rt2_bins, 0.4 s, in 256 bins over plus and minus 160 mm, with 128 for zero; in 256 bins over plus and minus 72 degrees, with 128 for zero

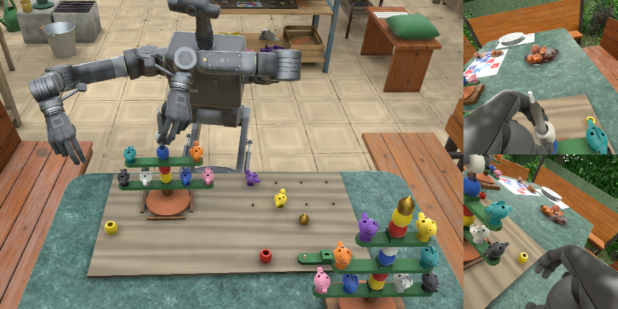R 596 -293 184, 6 24 -97, 85 50 17, 45, tips 15 17 124, 24 76 125, 6 77 125, -10 40 66, -22 39 60. L 577 -30 279, 19 -39 -90, -90 -43 -1, 28, tips 15 -25 124, 24 -68 125, 6 -69 125, -10 -43 56, -22 -42 51. Base. Camera 1520 296 999, -77 -10 -63, -14 99 2

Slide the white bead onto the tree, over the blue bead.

0 128 128 128 128 128 128 137 128 128 128 128 128 128 128 128 128 128 128 128 128 128 128 128 128 114 128 128 128 172 127 144 132 129 119 130 128 120 130 128 128 128 128 128 128 128 128 128
